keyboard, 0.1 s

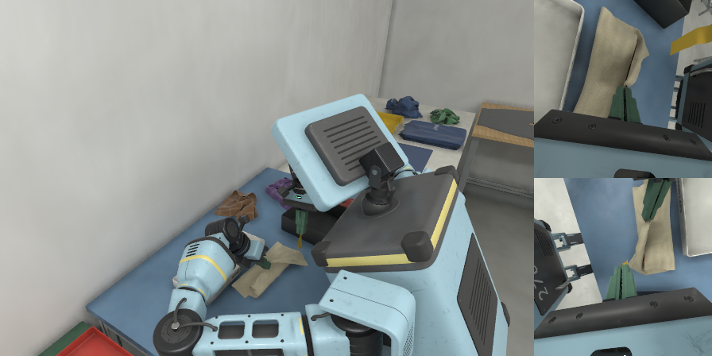R 98 670 845, -3 96 -29, -83 14 54, 1. L -10 766 796, 54 80 25, 78 -37 -51, 2. Base. Camera 821, 0 50 86, 100 1 0

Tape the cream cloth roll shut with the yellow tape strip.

R> d7 r2 w15 x1 L> a2 f2 w1 k1 x2
